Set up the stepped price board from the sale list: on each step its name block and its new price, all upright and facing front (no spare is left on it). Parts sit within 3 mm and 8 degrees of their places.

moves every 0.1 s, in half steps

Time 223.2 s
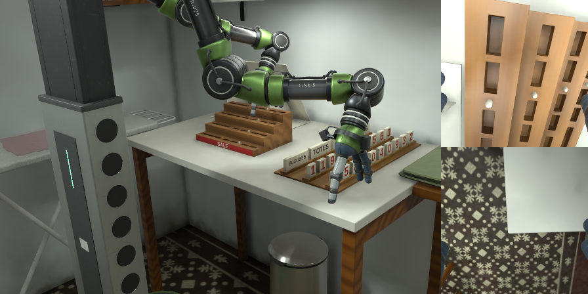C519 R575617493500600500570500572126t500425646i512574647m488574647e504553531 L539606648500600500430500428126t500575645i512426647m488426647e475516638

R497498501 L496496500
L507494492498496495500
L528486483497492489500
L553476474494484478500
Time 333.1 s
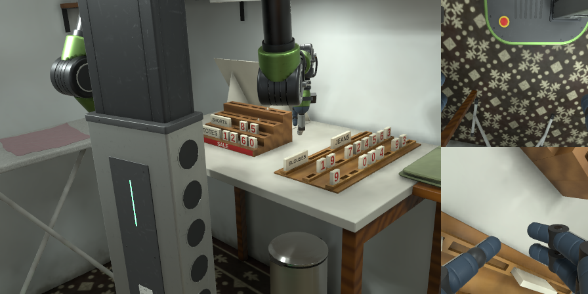C519 R564610598501590544501456590026t500478645i512521646m488521647e537556508 L444659559502600502435503424126t500575645i512426647m488426647e414546522

R577504430486454488500
R577504430483454489500
R577502430481456489500
R577504430480456491500
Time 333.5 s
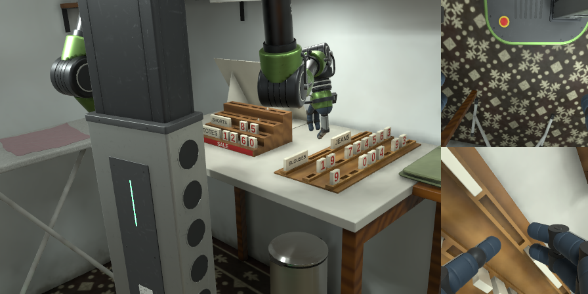C519 R576611587496593535476465590026t500478645i512521646m488521647e538556505 L444659559502600502435503424126t500575645i512426647m488426647e414546522

R576504428477456492500
R579504427476456494500
R580504425476456494500
R583506424476456494500
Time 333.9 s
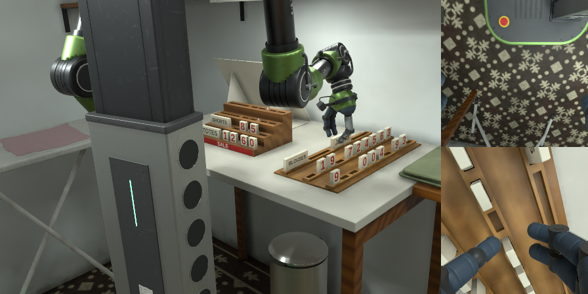C519 R589612575492597522454477585026t500478645i512521646m488521647e540556505 L444659559502600502435503424126t500575645i512426647m488426647e414546522

R585508421475458495500
R579512427473462499500
R568516439469470503500
R549522456469478503500
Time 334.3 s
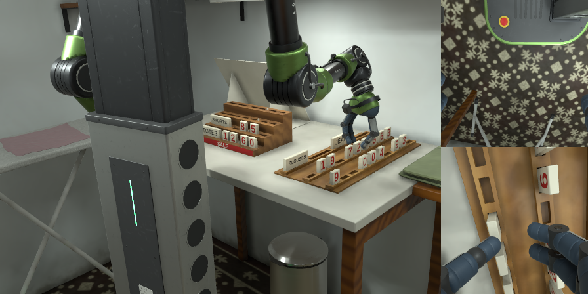C519 R601614564489599506437489577026t500478645i512521646m488521646e543556506 L444659559502600502435503424126t500575645i512426647m488426647e414546522

R531526473473486503500
R515524485
hold
hold
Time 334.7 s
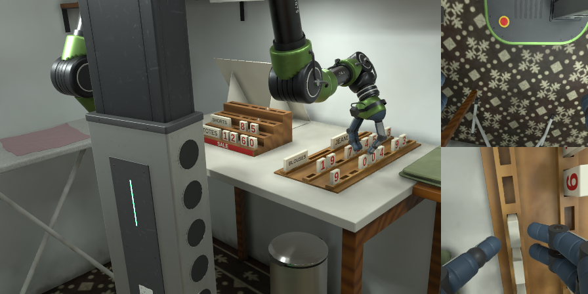C519 R604618562488599496434495575026t500478645i512521646m488521646e546555510 L444659559502600502435502424126t500575645i512426647m488426647e414546522

R499500497498500499500
hold
hold
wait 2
R498500499
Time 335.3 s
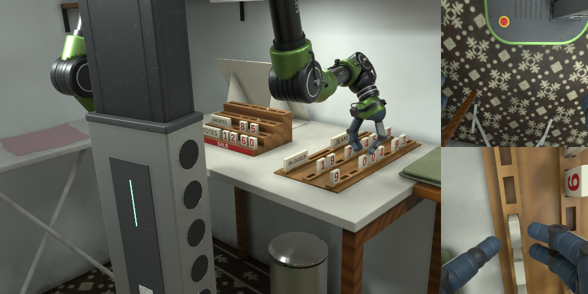C519 R604618562488599495434496575026t500478645i512521646m488521646e546555510 L444659559502600502435502424126t500575645i512426647m488426647e414546522

R497500501
hold
hold
hold
R498516499
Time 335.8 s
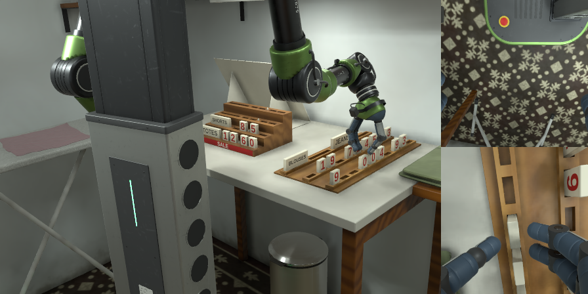C519 R604618562488599495434496575026t500478645i512521646m488521646e546555510 L444659559502600502435503424126t500575645i512426647m488426647e414546522

R497530496502498501500t500503500i500496500m500496500
R497538496t500504500m500495500
R497534496t500504500i500496500
R498524499t500504500i500496500m500495500
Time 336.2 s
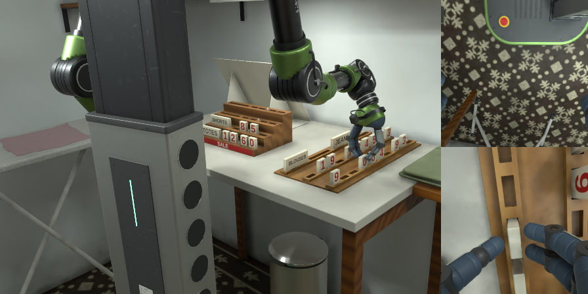C519 R604624561487599495433495574018t500482645i512517646m488517647e546555510 L444659559502600502435503424126t500575645i512426647m488426647e414546522

R498512499t500504500i500496500m500495500
Rt500504500i500496500m500495500
R498496499501500498500t500504500i500496500m500495500
R498480499504502497500t500504500i500496500m500495500
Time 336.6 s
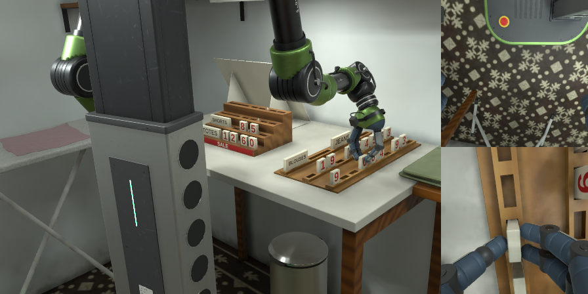C519 R604625562488599496433495574010t500486645i512513647m488512647e546555510 L444659559502600502435502424126t500575645i512426647m488426647e414546522

R496464500509504496500t500499500i500495500m500499500
R486452508519510494500t500506498i500496499m500495498
R474450518528518495500t500518491i500488494m500486493
R455454537530526496500t500528484i500481490m500479489
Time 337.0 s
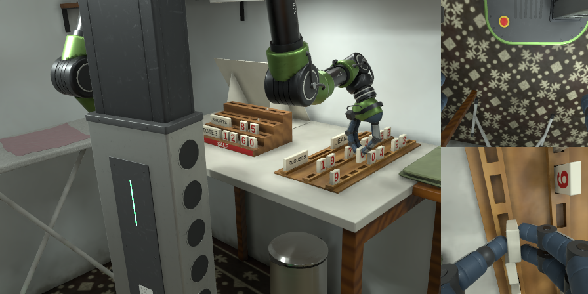C519 R601618564491599507438489578006t500487645i512511646m488511646e543556506 L444659559502600502435502424126t500575645i512426647m488426647e414546522

R437460552528534499500t500529482i500478488m500477488
R427470563525538505500t500528484
R423478565523542508500t500527485m500476488
R423484565523542508500t500526485
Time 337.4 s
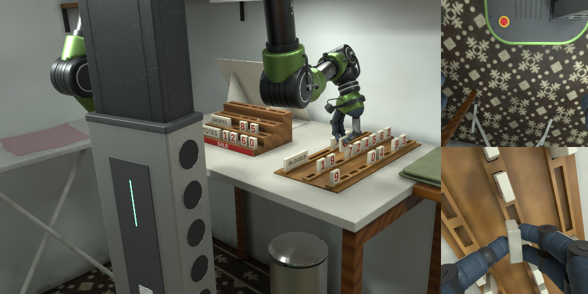C519 R590613574493597522455477586005t500489644i512511646m488511646e540556504 L444659559502600502435503424126t500575645i512426647m488426647e414546522

R426488564522544510500
R428490561522544510500
R429490559522544510500
R429492559521542512500
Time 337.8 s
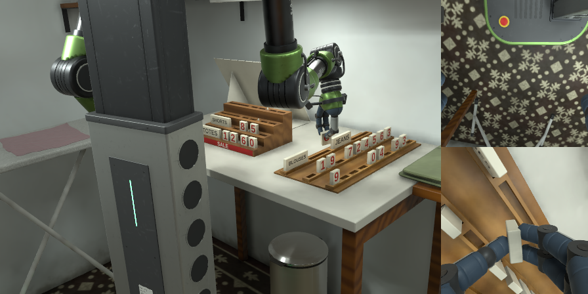C519 R579611584495593535478464591005t500488644i512511646m488511646e538556504 L444659559502600502435503424126t500575645i512426647m488426647e414546522

R429492559520542513500
R429492559517544514500
R431490560515544515500
R430490562512544516500
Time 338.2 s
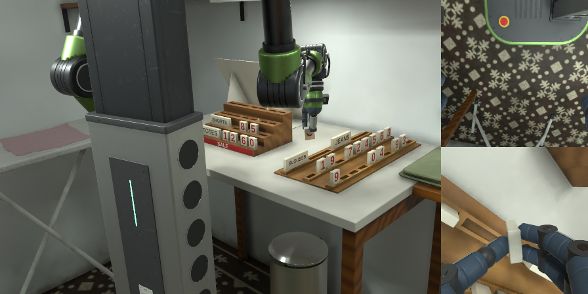C519 R568610594499589545503455589005t500488644i512511646m488511646e537556504 L444659559502600502435503424126t500575645i512426647m488426647e414546522

R428490561509544516500
R428490561505546516500
R427488563502546517500
R427488563499546518500
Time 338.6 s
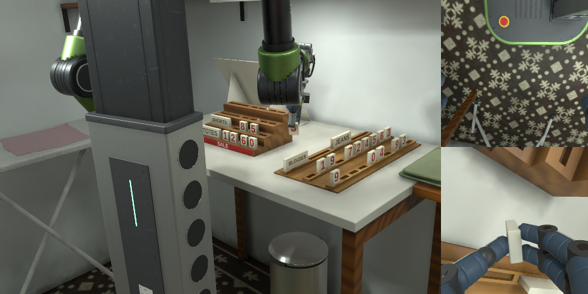C519 R556609604503588547529455584005t500488644i512511646m488511646e537556509 L444659559502600502435503424126t500575645i512426647m488426647e414546522

R426488564498546517500
R422490567496546516500
R421492569494546515500
R423494565490544515500
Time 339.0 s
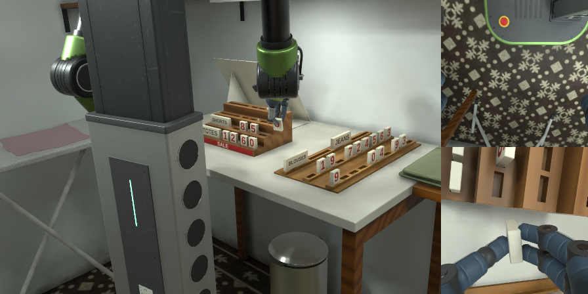C519 R544607615507590543553460575005t500488644i512511646m488511646e537554518 L444659559502600502435503424126t500575645i512426647m488426647e414546522

R428498561483540514500
R440506551476534514500
R452512542472526514500
R468520528474518511500t500526486i500477488m500476487
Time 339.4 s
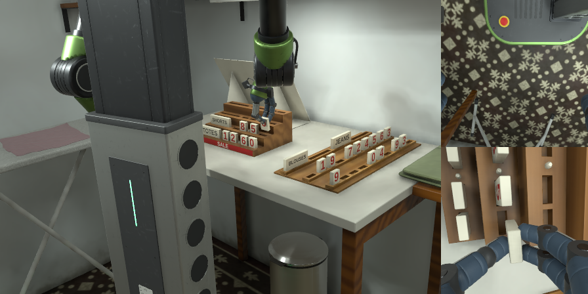C519 R534609623507595530569474568005t500488644i512511646m488511646e536549531 L444659559502600502435503424126t500575645i512426647m488426647e414546522

R482522515479512509500
R493518505
hold
hold
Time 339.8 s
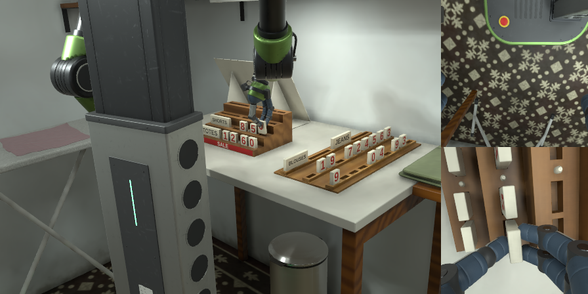C519 R533612625506597522572480566005t500488644i512511646m488511646e536546538 L444659559502600502435502424126t500575645i512426647m488426647e414546522

hold
hold
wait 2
R500498496
hold
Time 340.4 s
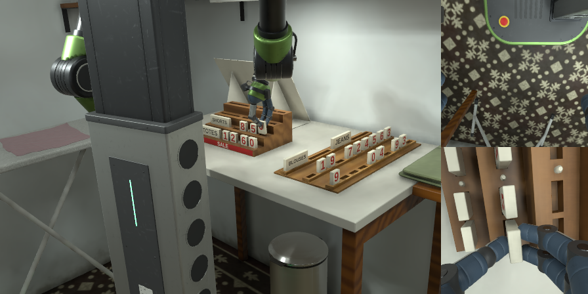C519 R533612625506597522572481566005t500488644i512511646m488511646e536546538 L444659559502600502435502424126t500575645i512426647m488426647e414546522

hold
R500498496
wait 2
R499500497499498497500
R499504497
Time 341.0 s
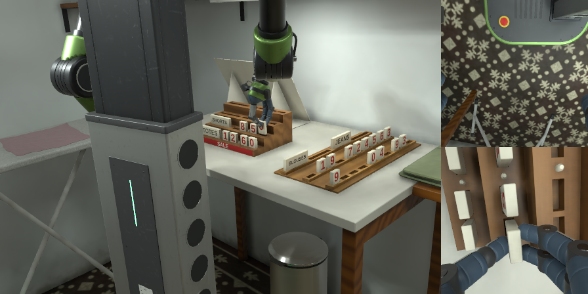C519 R533612624506597522572480567005t500488644i512511646m488511646e536546538 L444659559502600502435502424126t500575645i512426647m488426647e414546522

R499508497502496496500
R500512496
R500514496
R499514497500500500500
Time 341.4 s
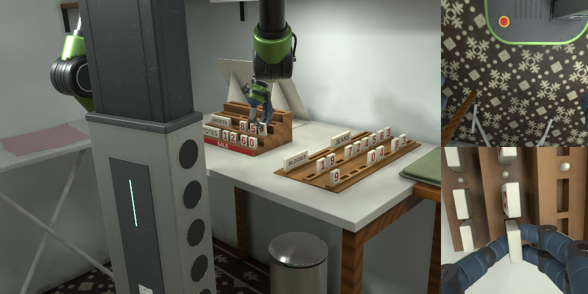C519 R533614624507597523571479568005t500488644i512511646m488511646e536546537 L444659559502600502435502424126t500575645i512426647m488426647e414546522

R499514497
R501512498
Rt500525487i500476487
hold
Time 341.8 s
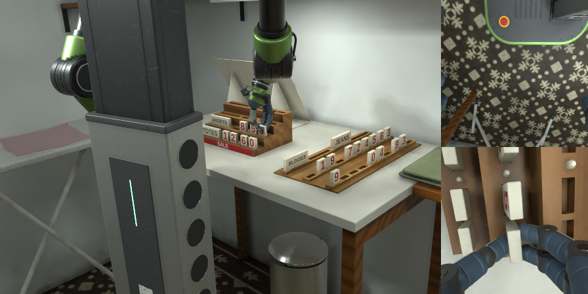C519 R533616624507597523571479568005t500488644i512511646m488510646e536546538 L444659559502600502435502424126t500575645i512426647m488426647e414546522

hold
hold
Rt500516493i500485493m500485493
Rt500503499i500497499m500497499
Rt500499500i500501500m500501500
Rt500498500i500502500m500502500
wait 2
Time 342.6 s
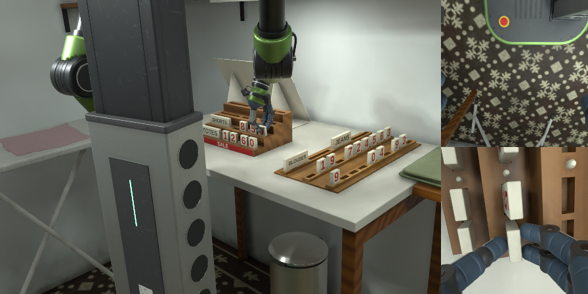C519 R533616624507597523571479568011t500485645i512514646m488513647e536546538 L444659559502600502435502424126t500575645i512426647m488426647e414546522

R499494497t500494500i500506500m500507500
R499480497503500499500t500491500i500507500m500508500
R502468492508496498500t500493501
R512464482519488494500t500497501
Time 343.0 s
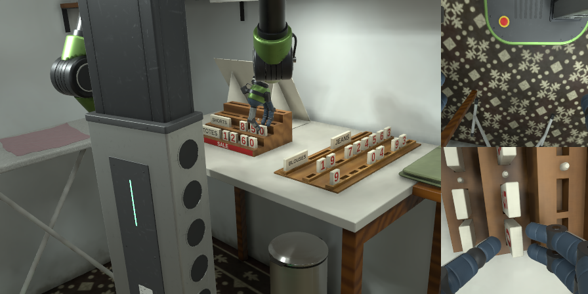C519 R533613624507597525570477568025t500478645i512520646m488520647e536546537 L444659559502600502435502424126t500575645i512426647m488426647e414546522

R525468468524478493500
R538478452526468489500
R545486443522462489500
R552494435517456486500
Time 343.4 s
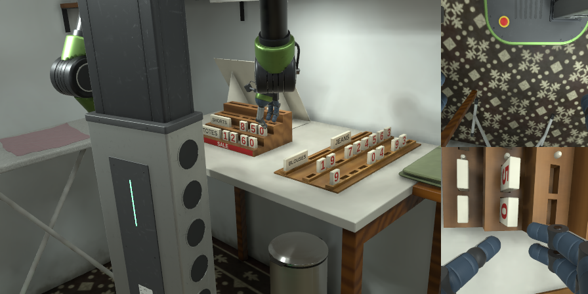C519 R539609617506592539556465575026t500478646i512520646m488521647e536552525 L444659559502600502435503424126t500575645i512426647m488426647e414546522

R554498434510454485500
R554502434507452483500
R554504436505452482500
R552506435503452481500
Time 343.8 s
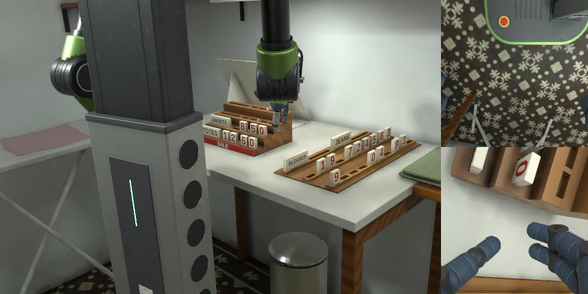C519 R548610608503589545532457585026t500478646i512520646m488521647e536555514 L444659559502600502435503424126t500575645i512426647m488426647e414546522

R551506437502452480500
R551506437499454481500
R550504438496454482500
R550504438493454480500
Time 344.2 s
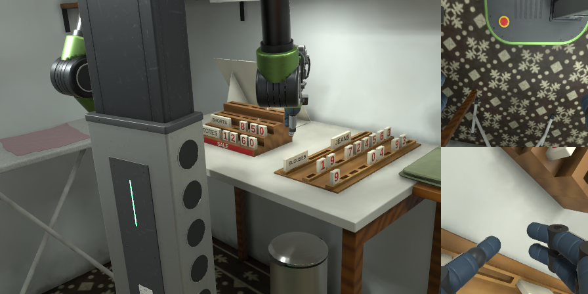C519 R556611598500589545504455589026t500478646i512520646m488521647e536556506 L444659559502600502435503424126t500575645i512426647m488426647e414546522

R549504440490454481500
R549506440486454481500
R549504440483454481500
R550504438482454483500
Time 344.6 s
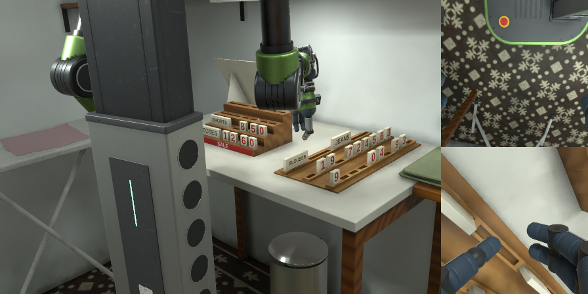C519 R564612588498593538477463590026t500478646i512520646m488521647e535557501 L444659559502600502435503424126t500575645i512426647m488426647e414546522

R551504437480456482500
R553506438479456484500
R554508436478456486500
R552510435477456487500
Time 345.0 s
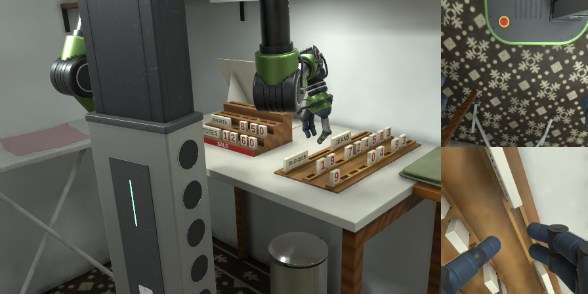C519 R572613578498596527452475584026t500478646i512520646m488521647e535557498 L444659559502600502435503424126t500575645i512426647m488426647e414546522

R551512437474460490500
R545514443469464494500
R539520453467472498500
R526524469470480500500
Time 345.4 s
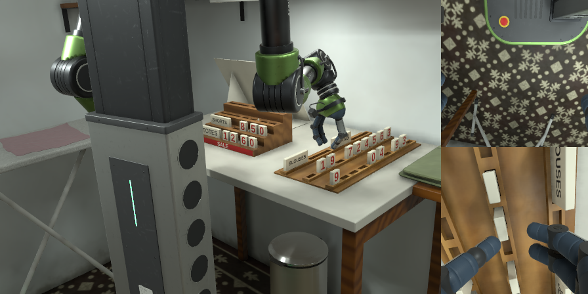C519 R580616569497599511436490576026t500478646i512520646m488521647e535557498 L444659559502600502435503424126t500575645i512426647m488426647e414546522

R517524482479488500500
R508518490
hold
hold
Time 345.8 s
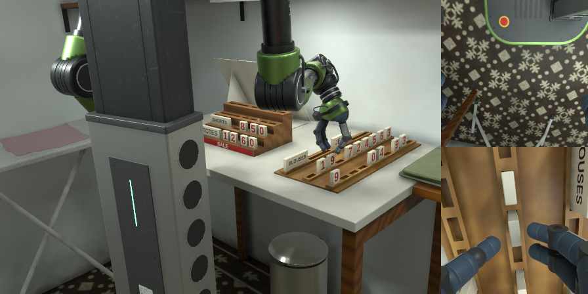C519 R581618568496600504433495574026t500478646i512520646m488521647e536557500 L444659559502600502435503424126t500575645i512426647m488426647e414546522

hold
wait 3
R499500502
hold
hold
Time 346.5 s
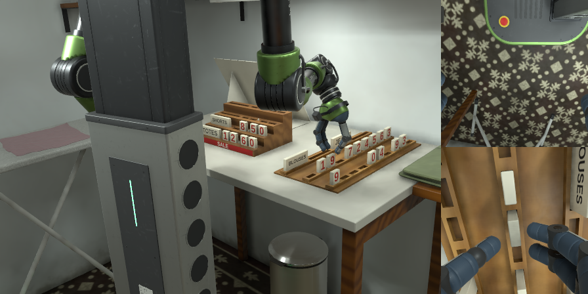C519 R581619568496600504433495574026t500478646i512520646m488521647e536557500 L444659559502600502435503424126t500575645i512426647m488426647e414546522

hold
R498516499
R497530496498498499500t500504500i500496500m500496500
R497538496t500505500m500495500
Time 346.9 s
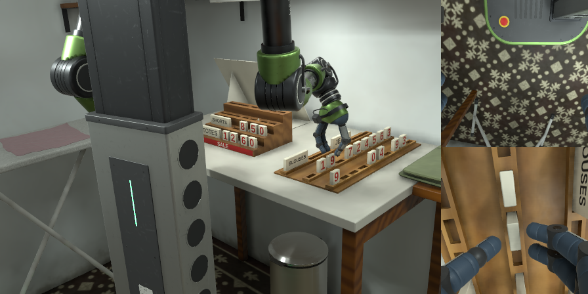C519 R581621568497600503433495574023t500479646i512519646m488519647e536557500 L444659559502600502435503424126t500575645i512426647m488426647e414546522

R497534496t500505500i500496500m500495500
R498522499t500505500i500496500m500495500
Rt500505500i500496500m500495500
Rt500505500i500496500m500495500
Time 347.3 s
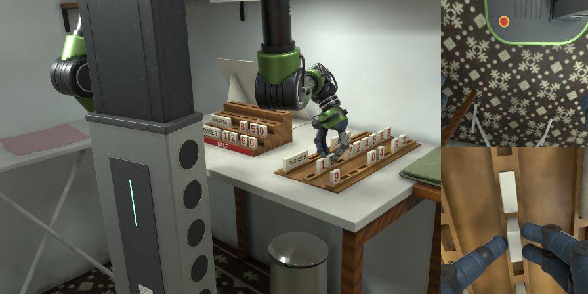C519 R581625568497600503433496574011t500486646i512514646m488514647e536557501 L444659559502600502435503424126t500575645i512426647m488426647e414546522

R499498497t500505500i500495500m500495500
R499482497505502498500t500501500i500495500m500499500
R497464501510504499500t500507497i500496498m500495498
R492452511522510498500t500518490i500488494m500486493
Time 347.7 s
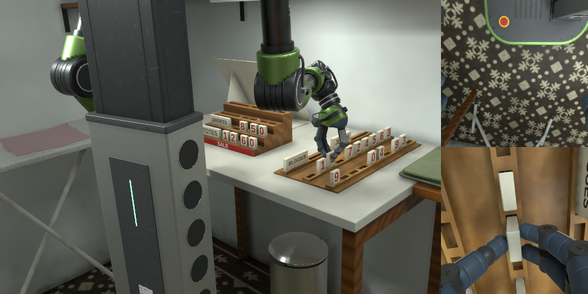C519 R581622568498600506434494575008t500487646i512512647m488512647e536557500 L444659559502600502435502424126t500575645i512426647m488426647e414546522

R484450525529516498500t500528483i500480490m500478489
R471454544532526499500t500529483i500478489m500476488
R462456561529534502500t500527484i500477489m500476488
R455464573527538506500
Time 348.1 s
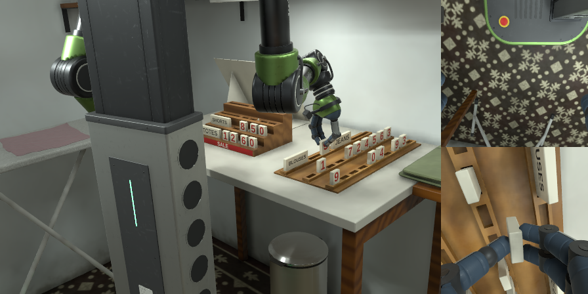C519 R576614575500597522445481581005t500489644i512512646m488512646e534557497 L444659559502600502435503424126t500575645i512426647m488426647e414546522

R452470579523542508500
R452476579522542510500
R451480576522542510500
R452480574524542511500
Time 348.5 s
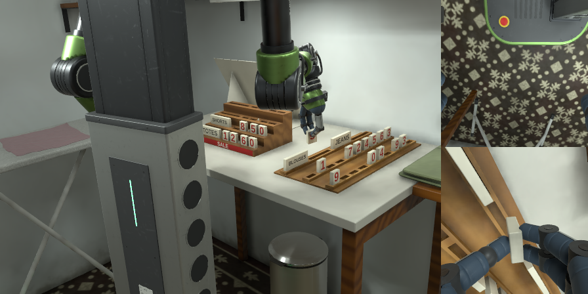C519 R569611588502594534466468589005t500489644i512512646m488512646e536557502 L444659559502600502435502424126t500575645i512426647m488426647e414546522

R454482571523542513500
R454482571522544514500
R454482571519544515500
R454482571516544516500
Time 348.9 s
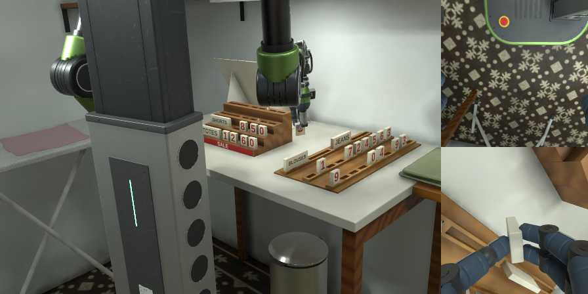C519 R561608600505590544490457590005t500489644i512512646m488512646e536556507 L444659559502600502435503424126t500575645i512426647m488426647e414546522

R454482571514544517500
R453484572509544516500
R453482572506546517500
R453482572505546516500
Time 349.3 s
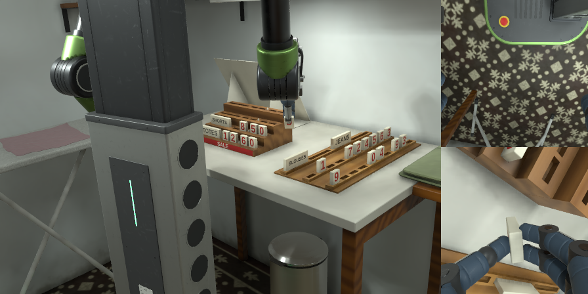C519 R554605612509588547517452586005t500489644i512512646m488512646e537554515 L444659559502600502435503424126t500575645i512426647m488426647e414546522

R453480572502546517500
R452480574498546517500
R451480576496546516500
R449480577494546515500t500526485i500477488m500476487
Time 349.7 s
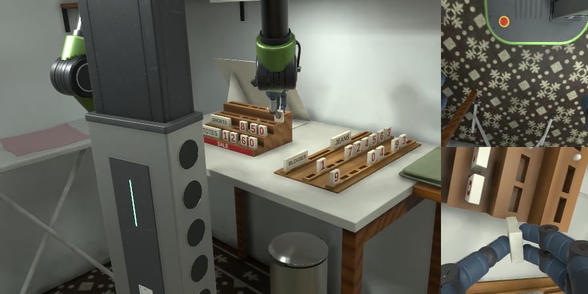C519 R547603624513589543542456579005t500489644i512512646m488512646e537551527 L444659559502600502435503424126t500575645i512426647m488426647e414546522

R448482579492546514500
R452486574486542513500
R456490567480538512500
R465498556471532511500
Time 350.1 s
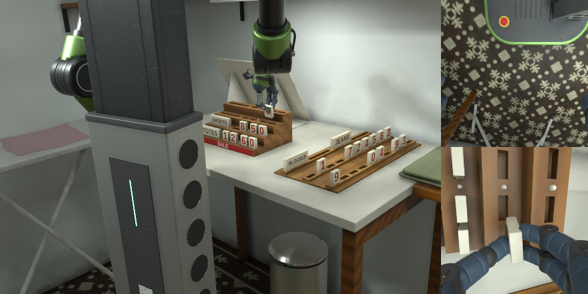C519 R539601636516593532562466570005t500489644i512512646m488512646e536543542 L444659559502600502435503424126t500575645i512426647m488426647e414546522

R470504545467526509500
R479512530471518507500
R487516516478512506500
R495514502
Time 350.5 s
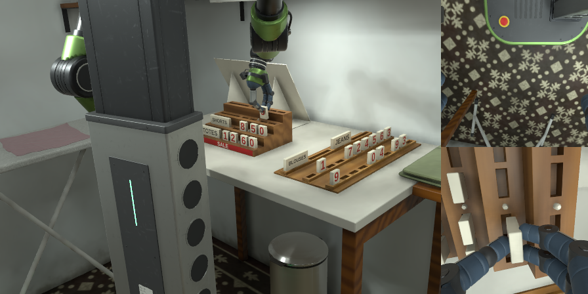C519 R536603641515598515570479568005t500489644i512512646m488512646e536531558 L444660559502600502435502424126t500575645i512426647m488426647e414546522

hold
R500502496
hold
hold
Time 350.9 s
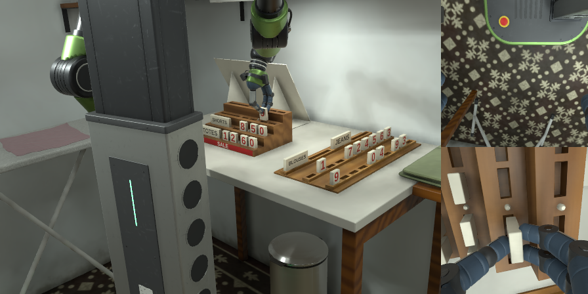C519 R535604641514598514571480568005t500489644i512512646m488512646e536529560 L444659559502600502435503424126t500575645i512426647m488426647e414546522

hold
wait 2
R500498496t500525486
R501498494
hold
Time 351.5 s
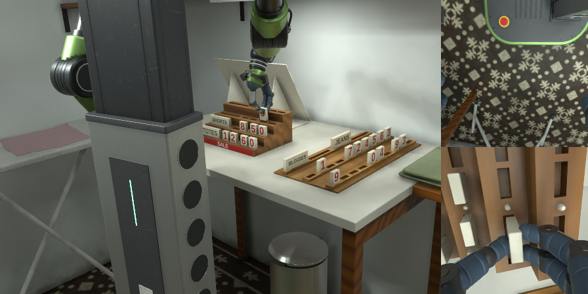C519 R535604641514598514571480568005t500489644i512512646m488512646e536529560 L444659559502600502435503424126t500575645i512426647m488426647e414546522

hold
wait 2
R500502496500498500500
R500506496
R500510496
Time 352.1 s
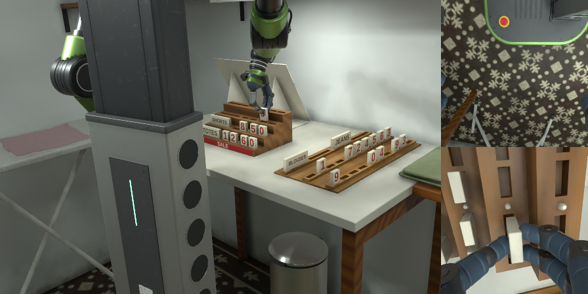C519 R536605640514598514571480568005t500489644i512512646m488512646e536529560 L444659559502600502435502424126t500575645i512426647m488426647e414546522

R499512497501498498500
R499514497
R499514497
R500514496500500500500
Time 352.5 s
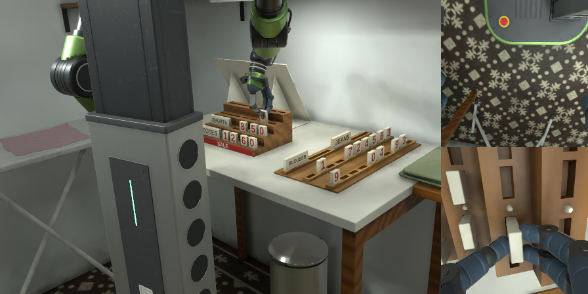C519 R535607640515598514570480569005t500489644i512512646m488511646e536528560 L444659559502600502435503424126t500575645i512426647m488426647e414546522

R502510496
hold
hold
Ri500476488m500475487
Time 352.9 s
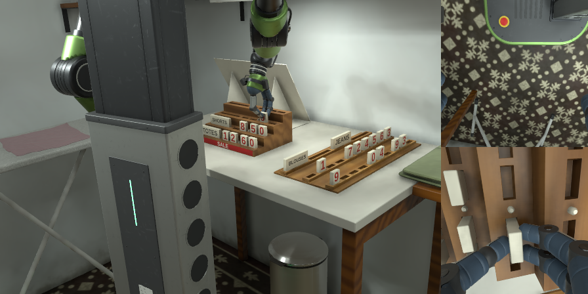C519 R535608640515598514570480569005t500489644i512512646m488511646e536528561 L444659559502600502435503424126t500575645i512426647m488426647e414546522

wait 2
Rt500517492i500484492m500483492
Rt500504499i500496499m500496499
Rt500499500i500501500m500501500
Rt500498500i500502500m500502500
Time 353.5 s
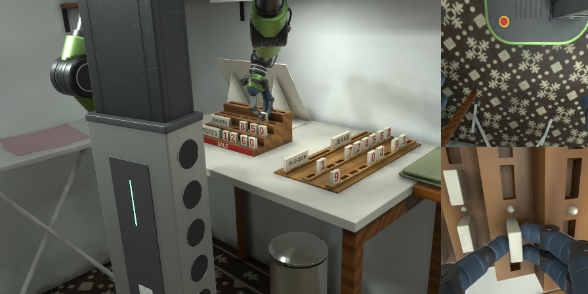C519 R536608640515598514570480569009t500487645i512514646m488513647e536528561 L444659559502600502435503424126t500575645i512426647m488426647e414546522

hold
hold
R499494497t500495500i500505500m500505500
R499480497t500492500i500506500m500507500
